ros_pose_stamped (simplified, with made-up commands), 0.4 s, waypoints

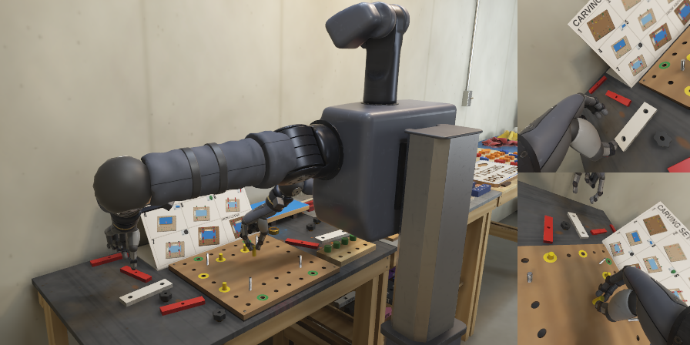R 412 85 68, 0 0 -100, 73 69 0, 4, tips 15 37 124, 24 57 126, 6 56 125, -10 41 58, -22 41 52. L 468 441 100, 0 0 -100, -99 13 0, 51, tips 15 -14 124, 24 -80 125, 6 -80 125, -10 -40 66, -22 -39 59. Base. Camera -596 761 628, 80 -55 -26, -56 -83 0
right_pose: {position: {x: 0.4119, y: 0.0854, z: 0.0683}, orientation: {x: -0.396, y: -0.918, z: 0.001, w: 0.002}}
right_gripper: {position: 0.0038}
right_thumb: {thumb_x: 0.0154, thumb_y: 0.0375, thumb_z: 0.1243}
right_index: {index_x: 0.0242, index_y: 0.0566, index_z: 0.1255}
right_middle: {middle_x: 0.0065, middle_y: 0.0558, middle_z: 0.1252}
right_ring: {ring_x: -0.0104, ring_y: 0.0415, ring_z: 0.0578}
right_little: {little_x: -0.0218, little_y: 0.0411, little_z: 0.0523}
left_pose: {position: {x: 0.4682, y: 0.4413, z: 0.1002}, orientation: {x: 0.658, y: -0.753, z: 0.002, w: 0.001}}
left_gripper: {position: 0.0512}
left_thumb: {thumb_x: 0.0152, thumb_y: -0.0136, thumb_z: 0.1244}
left_index: {index_x: 0.0238, index_y: -0.0795, index_z: 0.1254}
left_middle: {middle_x: 0.0058, middle_y: -0.0800, middle_z: 0.1254}
left_ring: {ring_x: -0.0096, ring_y: -0.0398, ring_z: 0.0658}
left_little: {little_x: -0.0216, little_y: -0.0391, little_z: 0.0593}
base: {forward: 0.0000, left: 0.0000, turn_left: 0.000}

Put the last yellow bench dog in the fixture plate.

right_pose: {position: {x: 0.4337, y: 0.1854, z: 0.0667}, orientation: {x: -0.396, y: -0.918, z: -0.001, w: 0.000}}
right_gripper: {position: 0.0000}
right_thumb: {thumb_x: 0.0162, thumb_y: 0.0444, thumb_z: 0.1220}
right_index: {index_x: 0.0223, index_y: 0.0527, index_z: 0.1235}
right_middle: {middle_x: 0.0061, middle_y: 0.0523, middle_z: 0.1241}
right_ring: {ring_x: -0.0104, ring_y: 0.0424, ring_z: 0.0568}
right_little: {little_x: -0.0213, little_y: 0.0407, little_z: 0.0524}
left_pose: {position: {x: 0.4681, y: 0.4411, z: 0.1002}, orientation: {x: 0.658, y: -0.753, z: 0.002, w: 0.001}}
left_gripper: {position: 0.0513}
left_thumb: {thumb_x: 0.0152, thumb_y: -0.0132, thumb_z: 0.1244}
left_index: {index_x: 0.0238, index_y: -0.0797, index_z: 0.1254}
left_middle: {middle_x: 0.0058, middle_y: -0.0799, middle_z: 0.1253}
left_ring: {ring_x: -0.0097, ring_y: -0.0398, ring_z: 0.0656}
left_little: {little_x: -0.0215, little_y: -0.0393, little_z: 0.0597}
